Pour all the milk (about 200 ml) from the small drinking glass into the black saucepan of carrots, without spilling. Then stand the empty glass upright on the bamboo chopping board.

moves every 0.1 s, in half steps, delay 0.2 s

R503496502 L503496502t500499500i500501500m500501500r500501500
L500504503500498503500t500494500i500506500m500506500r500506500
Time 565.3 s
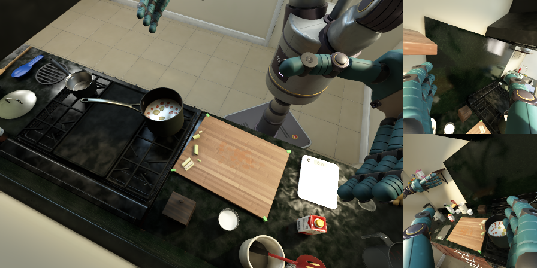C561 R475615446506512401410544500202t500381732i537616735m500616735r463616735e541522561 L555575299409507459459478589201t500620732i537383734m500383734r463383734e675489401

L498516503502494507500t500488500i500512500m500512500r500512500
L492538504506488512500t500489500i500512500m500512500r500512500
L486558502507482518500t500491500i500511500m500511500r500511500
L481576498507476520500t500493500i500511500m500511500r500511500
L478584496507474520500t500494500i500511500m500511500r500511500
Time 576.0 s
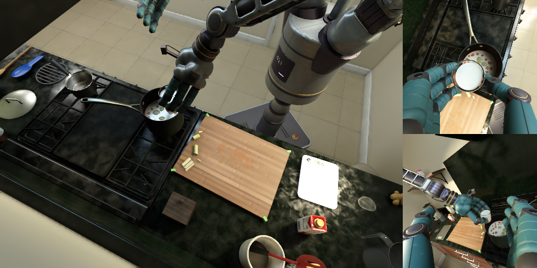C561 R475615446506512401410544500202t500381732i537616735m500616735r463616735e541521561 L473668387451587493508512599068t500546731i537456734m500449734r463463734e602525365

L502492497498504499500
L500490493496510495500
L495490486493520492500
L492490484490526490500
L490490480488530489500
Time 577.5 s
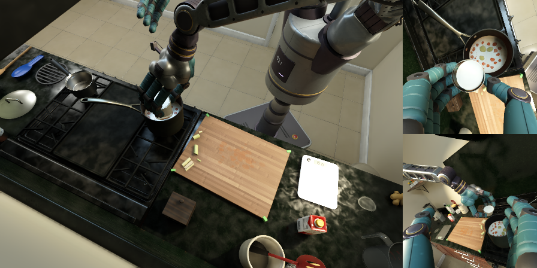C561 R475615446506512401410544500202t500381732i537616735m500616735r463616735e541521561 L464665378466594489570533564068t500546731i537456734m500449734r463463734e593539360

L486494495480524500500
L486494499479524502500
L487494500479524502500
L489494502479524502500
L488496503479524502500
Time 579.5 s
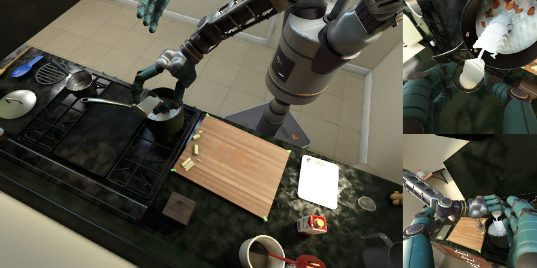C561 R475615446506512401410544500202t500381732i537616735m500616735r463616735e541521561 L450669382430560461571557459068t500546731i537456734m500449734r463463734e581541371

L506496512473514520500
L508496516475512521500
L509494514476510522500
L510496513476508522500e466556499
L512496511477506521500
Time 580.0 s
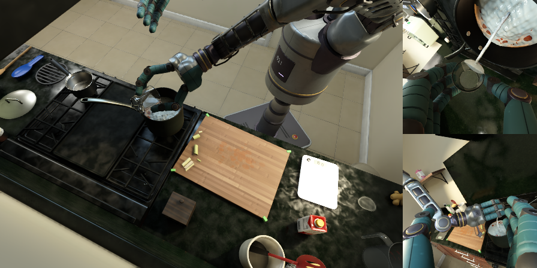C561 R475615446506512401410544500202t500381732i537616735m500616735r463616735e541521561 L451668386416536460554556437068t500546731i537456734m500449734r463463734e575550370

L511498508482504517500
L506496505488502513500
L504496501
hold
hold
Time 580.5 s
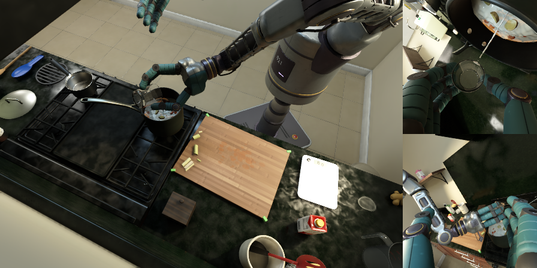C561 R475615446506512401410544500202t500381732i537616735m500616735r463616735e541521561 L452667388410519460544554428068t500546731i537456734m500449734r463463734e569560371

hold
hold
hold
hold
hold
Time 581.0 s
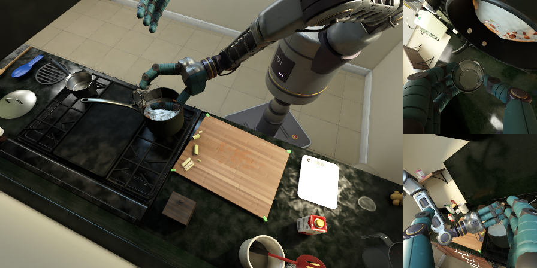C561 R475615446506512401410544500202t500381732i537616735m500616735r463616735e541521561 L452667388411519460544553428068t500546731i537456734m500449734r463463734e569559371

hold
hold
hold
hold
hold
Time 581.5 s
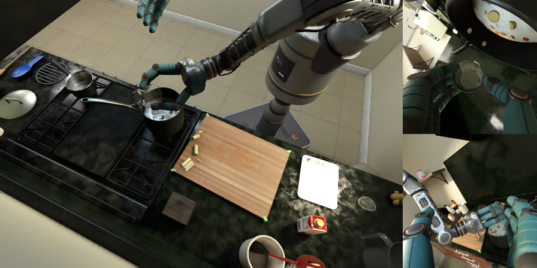C561 R475615446506512401410544500202t500381732i537616735m500616735r463616735e541521561 L452667388411519460544553428068t500546731i537456734m500449734r463463734e569559371

hold
hold
hold
hold
hold
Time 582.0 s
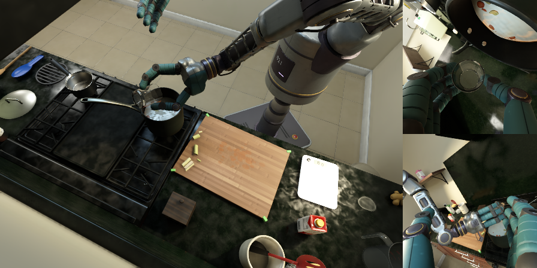C561 R475615446506512401410544500202t500381732i537616735m500616735r463616735e541521561 L452667388411519460544553428068t500546731i537456734m500449734r463463734e569559371

L507492500505496504500
L511488498515490506500
L518484499527482510500
L525480496538474516500e505522479
L532482494546468519500
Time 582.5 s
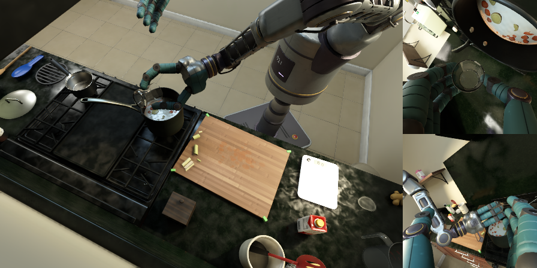C561 R475615446506512401410544500202t500381732i537616735m500616735r463616735e541521561 L454666388413521455547563438068t500546731i537456734m500449734r463463734e569560370

L537486490550466520500
L540488490552466521500
L543490489553466522500e520532460
L544494488553466522500
L545496486552466521500
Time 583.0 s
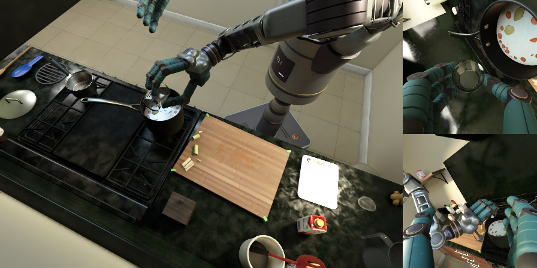C561 R475615446506512401410544500202t500381732i537616735m500616735r463616735e541521561 L464664385425532442545589492068t500546731i537456734m500449734r463463734e574565361

L545498486552466521500e528534459
L548500486552464521500e535536453
L552502484552464521500e541534451
L555504483551466523500e549534447
L559506481551466523500e557538443
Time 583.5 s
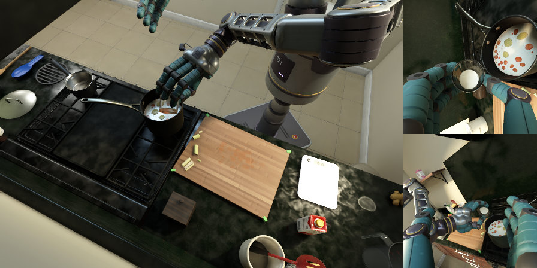C561 R475615446506512401410544500202t500381732i537616735m500616735r463616735e541522561 L477665382438551440521584550068t500546731i537456734m500449734r463463734e584572349

L562510481552464521500e564544440
L565514479553464519500e575548439
L569520477552466521500e588554438
L576526474550466520500e601558438
L585534476550468520500e616566441
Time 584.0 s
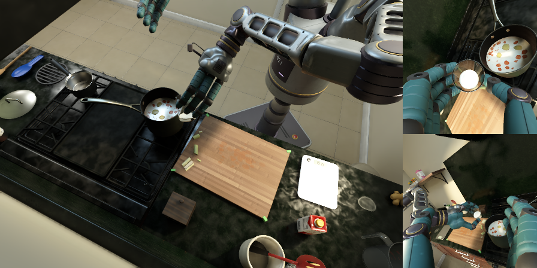C561 R475615446506512401410544500202t500381732i537616735m500616735r463616735e541521561 L496671376446569453480544587068t500546731i537456734m500449734r463463734e604583332

L589542474546470519500e627568447
L593552472540474517500e626536461
L592562474530478513500e620524469
L589572477524484508500e613542479
Re492502497 L576584482513490502500e590564487
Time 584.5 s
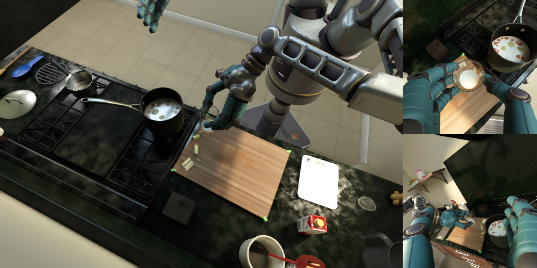C561 R475615446506512401410544500202t500381732i537616735m500616735r463616735e541521561 L519686370445577467454505589068t500546731i537456734m500449734r463463734e639596319

L558586486504496501500e562566494
L540588493e533564499
L525580496e519562502
L516568499e502550504
L508554503e498542503
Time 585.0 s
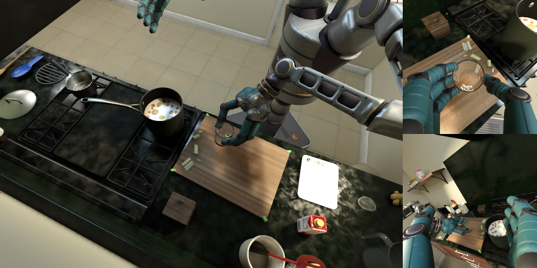C561 R475615446506512401410544500202t500381732i537616735m500616735r463616735e541522561 L531710366444577469452500587068t500546731i537456734m500449734r463463734e656614317

L505536504
L503520502
L502508501501500498500
L502506501
hold
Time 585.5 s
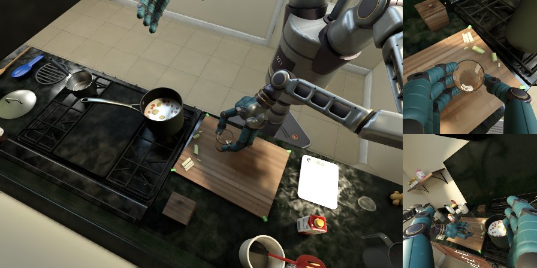C561 R475615446506512401410544500202t500381732i537616735m500616735r463616735e541522561 L532718366445577469451501587068t500546731i537456734m500449734r463463734e656621318

hold
L503500502
L503504502
hold
L504506501
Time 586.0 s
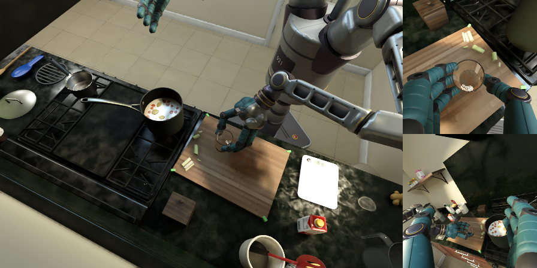C561 R475615446506512401410544500202t500381732i537616735m500616735r463616735e541522561 L531719366445577469452501588068t500546731i537456734m500449734r463463734e656621318

hold
hold
L502504501t500484496i500509498m500508499r500507498
L502500501t500495499i500503500m500503500r500502500
Lt500501500i500499500m500499500r500499500
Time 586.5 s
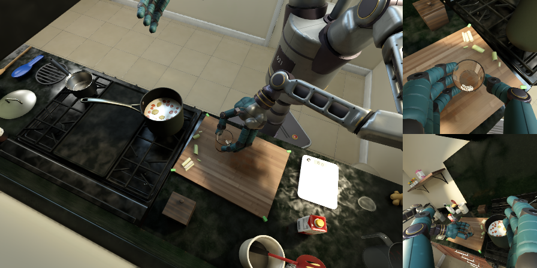C561 R475615446506512401410544500202t500381732i537616735m500616735r463616735e541522561 L531719366445578469452501588068t500546731i537456734m500449734r463463734e656621318

Lt500501500i500499500m500499500
Lt500502500i500498500m500498500r500498500
L504498501t500502500i500498500m500498500r500497500
L506488502t500506500i500495500m500494500r500492500
L508476503t500513500i500490500m500489500r500482500
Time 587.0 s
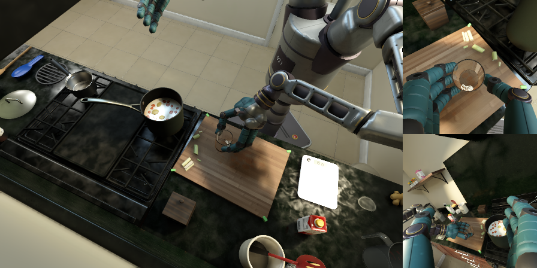C561 R475615446506512401410544500202t500381732i537616735m500616735r463616735e541522561 L532719366445578469451501587074t500548732i537453735m500446735r463461734e656621318

L508458506t500517500i500485500m500485500r500479500e505482496
L510442507t500518500i500483500m500483500r500479500
L505428504t500518500i500482500m500483500r500481500
L497418498t500518500i500482500m500483500r500482500e494438495
Re496504499 L488416493t500518500i500482500m500483500r500482500e492436497
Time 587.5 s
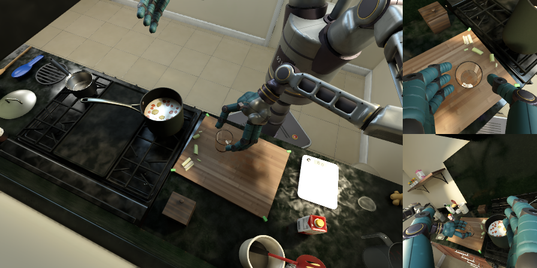C561 R475615446506512401410544500202t500381732i537616735m500616735r463616735e541522561 L533707367445578469452500587116t500570732i537432735m500425735r463433734e657613317

Re496506499 L480416490t500518500i500483500m500482500r500482500e490434500
L475422487t500518500i500483499m500483499r500482500e486442502
L475432487t500516500i500483499m500486500r500484500
L480450490t500518500i500485500m500483500r500486500
L486466492t500520500i500483500m500492501r500490501
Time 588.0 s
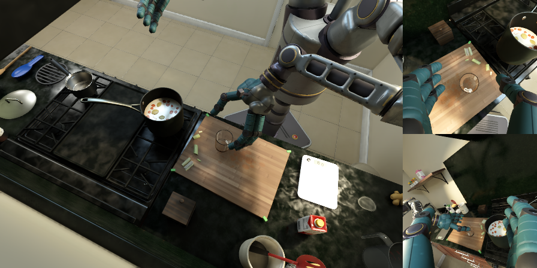C561 R475615446506512401410544500202t500381732i537616735m500616735r463616735e541522561 L528687365446578469451501587170t500596732i537404735m500398735r463404735e656596317

L495484496t500514501i500485500m500491500r500491501
L498492499i500492500r500492500
Li500496500r500490499
Lt500505499i500499500
hold
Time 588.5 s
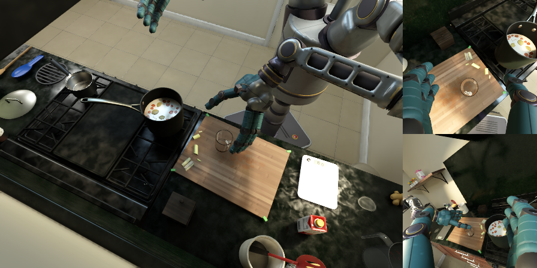C561 R475615446506512401410544500202t500381732i537616735m500616735r463616735e541522561 L526682363445578469451501587201t500615733i537384734m500383735r463387735e655592317

hold
hold
hold
hold
hold
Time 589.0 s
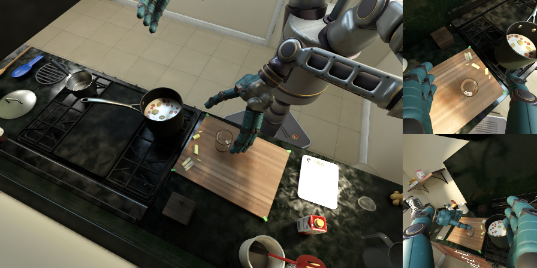C561 R475615446506512401410544500202t500381732i537616735m500616735r463616735e541522561 L526682363445578469452501587201t500620732i537383734m500383735r463383734e655592317

hold
hold
hold
hold
hold
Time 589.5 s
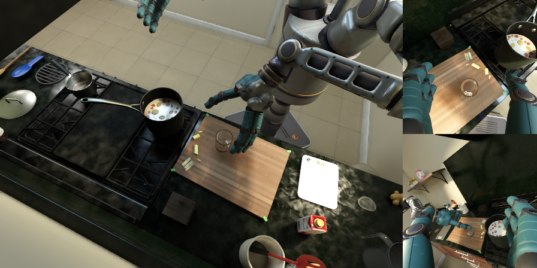C561 R475615446506512401410544500202t500381732i537616735m500616735r463616735e541522561 L526682363445578469451501587201t500620732i537383734m500383735r463383734e655592317

hold
hold
hold
hold
hold
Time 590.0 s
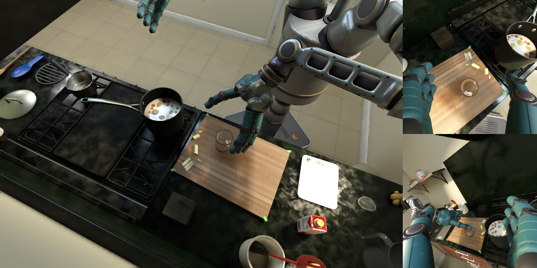C561 R475615446506512401410544500202t500381732i537616735m500616735r463616735e541522561 L526682363445578469451501587201t500620732i537383734m500383735r463383734e655592317

done
